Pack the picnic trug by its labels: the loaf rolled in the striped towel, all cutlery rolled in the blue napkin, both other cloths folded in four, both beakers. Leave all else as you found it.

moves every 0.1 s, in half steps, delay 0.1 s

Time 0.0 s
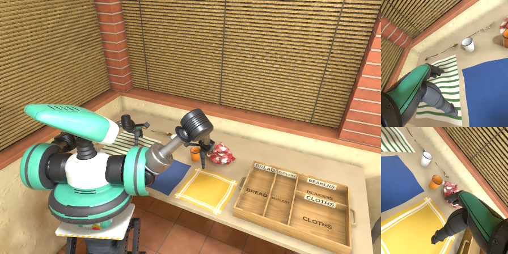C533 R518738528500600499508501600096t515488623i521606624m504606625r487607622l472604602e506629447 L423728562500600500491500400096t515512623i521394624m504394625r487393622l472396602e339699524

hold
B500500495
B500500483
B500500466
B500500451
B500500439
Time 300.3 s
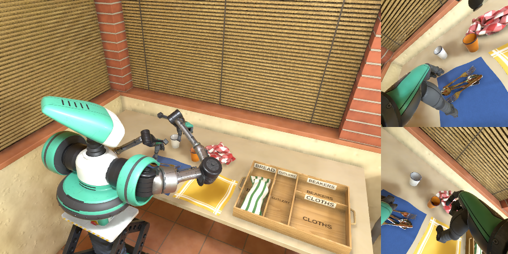C533 R489717553500600499545501589040t515509615i515585617m506543575r490540567l479539560e520697462 L453746552500600501472501404096t515512623i521395624m504394625r488393622l472398603e369735531

Rt500483507i504515507m498535546r497523548l499507535
Rt500485504i505511503m498554539r496555551l495538547
Rt499489501m499549520r498566531l491566530
Rt500496500i502504499m500529504r500541508l493556507
Rt499498500m500514500r501519498l499526496
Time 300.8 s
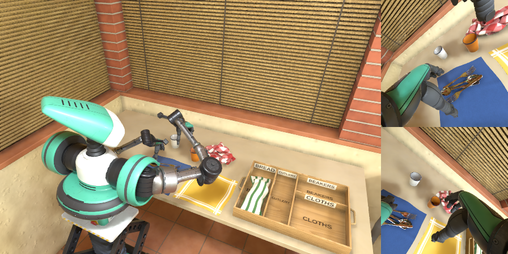C533 R489717553500600499545501589096t516489623i521602625m504597626r487596624l473586609e520697462 L453746552500600501472501404096t515512623i521395624m504394625r488393622l472398603e369735531

Ri500503500l501507497
Rr500504499l501503498
Rl500504498
hold
hold
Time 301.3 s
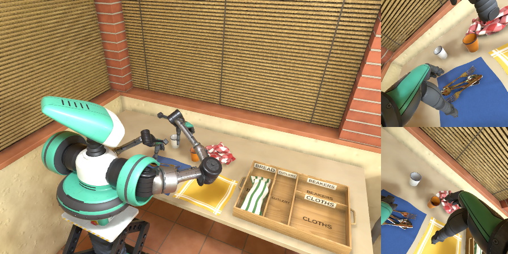C533 R489717553500600499545501589096t515488623i521606624m504606626r488606622l473602604e520697462 L453746552500600501472501404096t515512623i521395624m504394625r488393622l472398603e369735531

hold
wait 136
R500508502t500501501i500498501m500499500r500499500l500499501 L497502506t500498500i500501500m500502500r500502500l500499500
R501518504t500504501i500495501m500498499r500498500l500498501 L492504515500502500500t500495501i500504501m500503500r500503500l500501501
R503530505i500497501m500500499r500496500l500497502 L486508522500504500500t500493502m500501500r500505500
R503536507t500509502i500495501m500499500r500493500l500496502 L483512528500504500500t500490502i500506501m500502500r500508500l500505503
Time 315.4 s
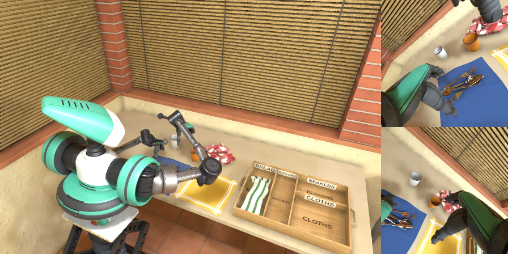C533 R489719554500600499545501589096t515490624i521602625m504604625r488605622l472602603e520698462 L452746554500600501471501404096t515509624i521397625m504396625r488396622l472398604e367735531

R505544507t500505500i500495500m500495500r500497500l500499501 L483514534500504500500t500495500i500505500m500505500r500503500l500502501
R505548507t501504500m500491500r500496500l500497502 L480514535500504500500t500497500i500505500m500508500r500505500l500504502
R507550507i500496500m500494500r500496500l500495502 L480514537500506500500t500498499i500504500m500506500r500505500
R505548509t500503500i500495500m500494500r500493500l500492504 L480514537500506500500t500496500i500505500m500507500r500507500l500504502
R505548509t500506499m500494500r500496500l500496502 L480514537498506500500t500496500i500505500m500505500l500504502
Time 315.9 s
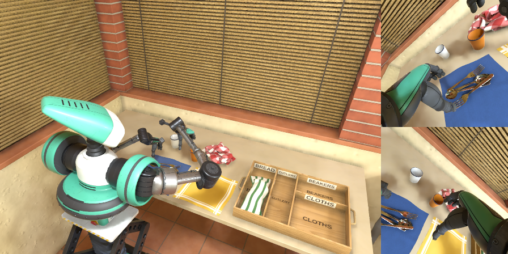C533 R491731556500600499545501589083t515498626i521596626m504597625r488597622l473595607e519703460 L447750563500600500467500406082t515501624i521405625m504403625r488405622l472404606e360735532

R505550507500498500500t500507499i500494500m500492500r500494500l500495501 L478514537500504500500t500495500i500507500m500507500r500505500l500506502
R507550507t500509500l500496501 L478516537500504500500t500495500m500505500r500505500
R505548507t500506500i500494500m500493500r500493500l500494501 L482518536500506500500t500493500i500505500m500507500r500507500l500505501
R505548509l500495500 L484518536500506498500t500496500i500505500l500507501
R505550509t500503500i500494500m500495500r500493500l500495500e496512497 L486520534500504498500t500494500i500505500m500505500r500505500l500506500
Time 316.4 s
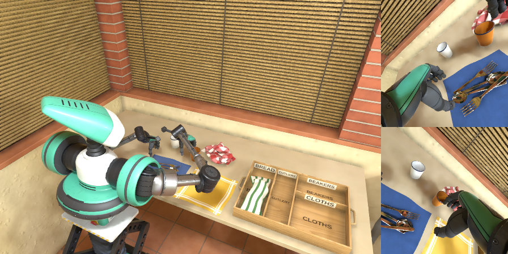C533 R492744558500600499544501590064t515508625i521587626m504587625r488588622l473587609e518708459 L442755573500600500462500408065t515493624i520414625m504413625r488413622l472412609e353734533

R503550507t500504500m500495500l500496500 L488524535500504500500i501505500m500505500r500505500l500505500
R503548507i500495500m500495500r500495500l500495500 L493526533500504500500t500496500i501505500m500505500r500505500l500504500
R501550506t500504500i500495500m500495500r500495500 L495528532500504500500t500496500i500505500m500505500r500505500l500504500
R501550508t500504500i500495500m500495500r500495500l500495500 L495530532t500496500i500505500m500505500r500505500l500505500
R499548508t500504500i500495500m500495500r500495500l500497500 L495532532502504498500t500496500i500505500m500505500r500505500
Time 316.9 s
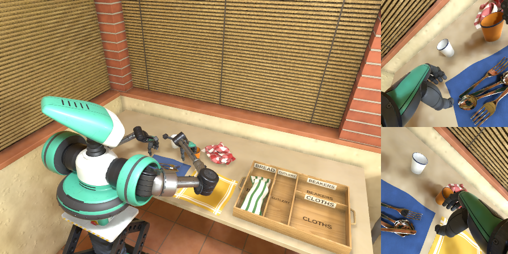C533 R493756560500600499544501590053t515512625i521580626m504580625r488581622l473579609e517711459 L440761581500600499459499409052t515488624i521421625m504420625r488420622l472420609e351734533

R501548506t500504500i500495500m500495500r500495500l500497500 L495532530t500496500i500505500m500505500r500505500l500503500
R501546504t500504500i500496500m500496500r500496500 L497532522500502500500t500496500m500504500
R501544504t500504500r500497500 L500530514500502500500t500496500
R502538502t500502500i500498500m499500500 L501530506i500502500
R500530500t500507499i500496499m500498500 L500526502t500493499i500504499m500502500
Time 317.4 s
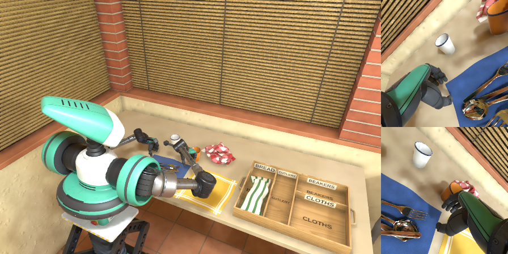C533 R493770561500600499544501590039t515519625i521573626m504573625r488574622l472576609e514717460 L439770588500600500456500410039t515481624i521427625m504427625r488426622l472424609e351735532

R500524500t500501500i500499500m500500501e500502502 L500520500t500499500i500501500m499500500
R500516500t500501500i500501500 L500514500i500498500e496498501
Rm500501500 Lm500499500
Lt500501500
L498500500
